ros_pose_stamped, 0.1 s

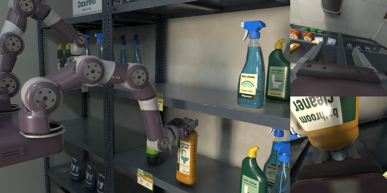R 679 -257 280, 98 10 17, -10 99 1, 46. L 396 188 404, 0 0 -100, 0 100 0, 94. Camera -260 -1004 578, 66 73 -16, 74 -67 1
right_pose: {position: {x: 0.6791, y: -0.2573, z: 0.2798}, orientation: {x: -0.028, y: 0.644, z: 0.041, w: 0.764}}
right_gripper: {position: 0.0459}
left_pose: {position: {x: 0.3961, y: 0.1879, z: 0.4040}, orientation: {x: 0.000, y: -1.000, z: 0.000, w: 0.002}}
left_gripper: {position: 0.0940}

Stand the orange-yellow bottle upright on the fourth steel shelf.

right_pose: {position: {x: 0.6438, y: -0.2599, z: 0.2864}, orientation: {x: -0.029, y: 0.643, z: 0.041, w: 0.764}}
right_gripper: {position: 0.0361}
left_pose: {position: {x: 0.3952, y: 0.1880, z: 0.4043}, orientation: {x: 0.000, y: -1.000, z: 0.000, w: 0.001}}
